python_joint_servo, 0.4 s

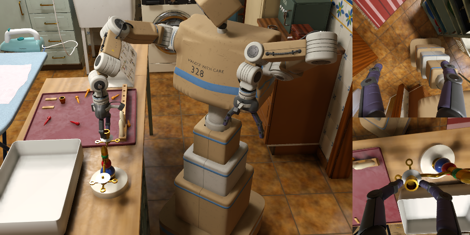R joints 117 14 -131 67 -68 36 114, 495 -255 981, 0 0 -100, 89 46 0, 35, tips 0 -26 146, 0 26 147. L joints 139 36 -111 140 -65 31 -76, 261 229 1040, 0 0 -100, 0 -100 0, 126, tips 0 75 146, 0 -74 147. Torso joints 500. Base. Camera 1329 634 1894, -68 -45 -58, -54 84 -1
right.servo_j([2.036, 0.244, -2.284, 1.172, -1.182, 0.622, 1.990])
right.gripper.move(0.035)
right.move_thumb(0.000, -0.026, 0.146)
right.move_index(0.000, 0.026, 0.147)
left.servo_j([2.433, 0.622, -1.941, 2.449, -1.134, 0.535, -1.321])
left.gripper.move(0.126)
left.move_thumb(0.000, 0.075, 0.146)
left.move_index(0.000, -0.074, 0.147)
torso.move(0.500)
base.move(0.000, 0.000, 0.000)

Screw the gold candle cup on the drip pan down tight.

right.servo_j([2.046, 0.241, -2.306, 1.185, -1.157, 0.630, 1.135])
right.gripper.move(0.036)
right.move_thumb(0.000, -0.025, 0.146)
left.servo_j([2.430, 0.622, -1.942, 2.450, -1.133, 0.532, -1.320])
torso.move(0.501)
